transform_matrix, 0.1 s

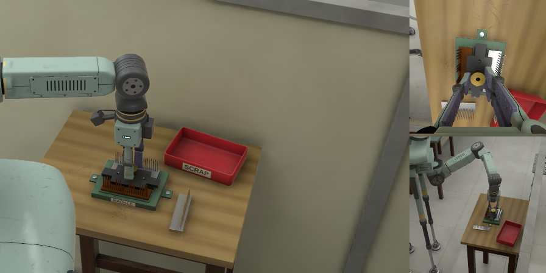R 612 -284 66, 0 0 -100, 97 -24 0, 28. Base. Camera -457 -253 1065, 75 -13 -65, -12 -99 7
matrix: 0.241 0.971 0.002 0.612 0.971 -0.241 0.002 -0.284 0.002 0.001 -1.000 0.066; gripper: 0.028
base: 0.000 0.000 0.000

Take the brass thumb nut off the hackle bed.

matrix: 0.246 0.969 0.002 0.612 0.969 -0.246 0.002 -0.284 0.002 0.002 -1.000 0.069; gripper: 0.023
